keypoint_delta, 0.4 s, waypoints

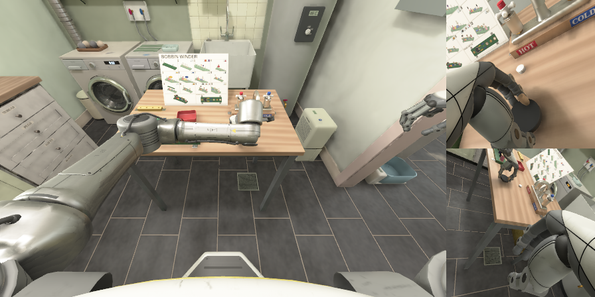R 613 310 359, 0 100 0, -82 0 57, 29, tips 15 28 134, 25 73 135, 7 73 135, -11 43 71. L 73 486 513, 0 100 0, 27 0 -96, 51, tips 13 -16 134, 26 -84 136, 7 -84 135, -11 -43 71. Base. Head 0 48. Camera 513, 0 75 67, 100 0 0

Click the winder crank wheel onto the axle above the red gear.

R500500500503499497495499502t500499500m500500500r500500500 L446455514488499514516499483t501484498i499510499m500510498r500500495 B500500500 E500500
